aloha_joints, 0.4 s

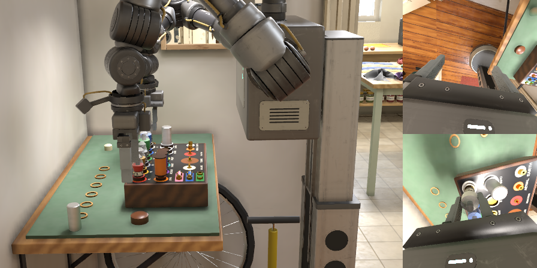R joints 113 50 -126 127 -68 2 -107, 419 -341 160, 0 0 -100, -100 1 0, 36. L joints 141 -14 137 134 37 18 162, 388 358 273, 0 0 -100, 0 -100 0, 110. Torso joints 802. Base. Camera 247 1381 644, 0 -96 -29, -100 1 -2
[2.459, -0.237, 2.384, 2.332, 0.639, 0.322, 2.830, 1.00, 1.977, 0.872, -2.193, 2.210, -1.179, 0.027, -1.866, 0.32, 0.802, 0.000, 0.000, 0.000]

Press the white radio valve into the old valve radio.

[2.459, -0.237, 2.384, 2.332, 0.639, 0.322, 2.830, 1.00, 1.953, 0.868, -2.195, 2.196, -1.168, 0.009, -1.875, 0.23, 0.802, 0.000, 0.000, 0.000]
